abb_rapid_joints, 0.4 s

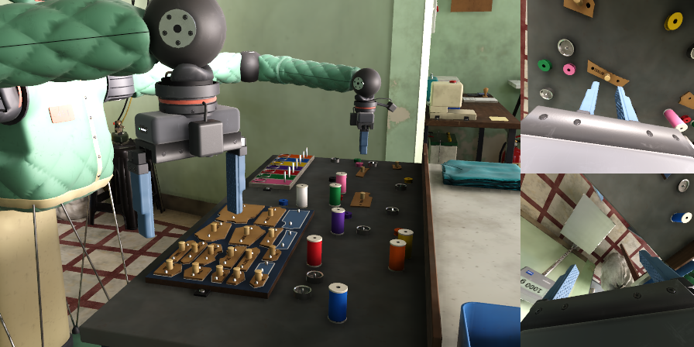R joints 109 60 -103 83 -81 95 -131, 842 -540 1042, 0 0 -100, 45 89 0, 110. L joints 93 69 -96 92 91 -87 -139, 782 572 879, 0 0 -100, 31 -95 0, 30. Torso joints 561. Camera 1153 -1034 1250, -40 88 -27, 91 41 -1
T_ROB_R: MoveAbsJ [109.5,60.0,-102.6,82.6,-81.1,95.3,-131.1], vmax, fine, tool0;
T_ROB_R: g_MoveTo 109.6;
T_ROB_L: MoveAbsJ [92.9,68.9,-95.5,92.0,91.1,-86.8,-139.1], vmax, fine, tool0;
T_ROB_L: g_MoveTo 30.4;
Set_torso [561.0];

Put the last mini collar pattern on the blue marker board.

T_ROB_R: MoveAbsJ [109.4,60.0,-102.6,82.7,-81.1,95.1,-131.1], vmax, fine, tool0;
T_ROB_L: MoveAbsJ [92.4,68.9,-95.3,92.0,90.7,-86.5,-139.1], vmax, fine, tool0;
Set_torso [562.4];
